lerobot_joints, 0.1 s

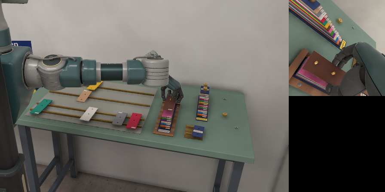R joints 108 86 -122 92 -125 89 -69, 405 -603 66, -2 0 -100, -19 -98 0, 42, tips 15 16 124, 24 74 125, 7 74 125, -10 41 63, -22 39 57. Torso joints 684. Base. Camera -862 -474 768, 88 0 -48, 2 -100 4
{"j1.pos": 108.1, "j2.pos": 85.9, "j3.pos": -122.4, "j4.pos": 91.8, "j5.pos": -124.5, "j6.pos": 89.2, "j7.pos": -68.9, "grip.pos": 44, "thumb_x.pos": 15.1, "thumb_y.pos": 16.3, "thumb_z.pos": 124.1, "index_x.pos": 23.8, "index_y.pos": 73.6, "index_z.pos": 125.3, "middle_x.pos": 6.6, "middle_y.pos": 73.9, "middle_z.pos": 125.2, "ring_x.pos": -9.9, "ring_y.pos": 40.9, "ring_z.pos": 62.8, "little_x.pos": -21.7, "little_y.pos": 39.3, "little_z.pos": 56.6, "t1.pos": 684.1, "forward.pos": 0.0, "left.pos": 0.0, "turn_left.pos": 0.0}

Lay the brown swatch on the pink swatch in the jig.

{"j1.pos": 107.8, "j2.pos": 85.8, "j3.pos": -122.5, "j4.pos": 91.9, "j5.pos": -124.5, "j6.pos": 89.0, "j7.pos": -68.6, "grip.pos": 29, "thumb_x.pos": 14.9, "thumb_y.pos": 19.2, "thumb_z.pos": 124.1, "index_x.pos": 23.5, "index_y.pos": 72.6, "index_z.pos": 124.9, "middle_x.pos": 6.5, "middle_y.pos": 72.9, "middle_z.pos": 125.6, "ring_x.pos": -9.9, "ring_y.pos": 41.0, "ring_z.pos": 62.7, "little_x.pos": -21.2, "little_y.pos": 39.2, "little_z.pos": 57.3, "t1.pos": 684.1, "forward.pos": 0.0, "left.pos": -0.2, "turn_left.pos": 0.0}
